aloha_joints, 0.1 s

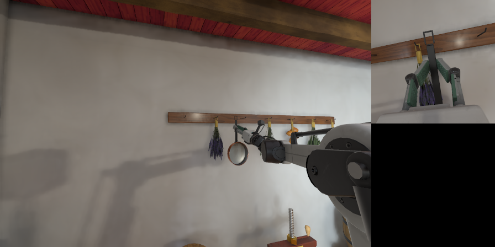R joints 36 16 96 -53 -45 62, 767 -361 1765, 91 4 42, 4 -100 0, 17. Torso joints 494. Base. Head -15 -3. Camera 67 175 1749, 96 -26 5, -26 -97 0
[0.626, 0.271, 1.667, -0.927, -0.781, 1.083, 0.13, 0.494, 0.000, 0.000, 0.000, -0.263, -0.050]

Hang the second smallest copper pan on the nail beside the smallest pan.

[0.626, 0.266, 1.665, -0.925, -0.780, 1.082, 0.00, 0.494, -0.021, 0.001, 0.073, -0.260, -0.052]
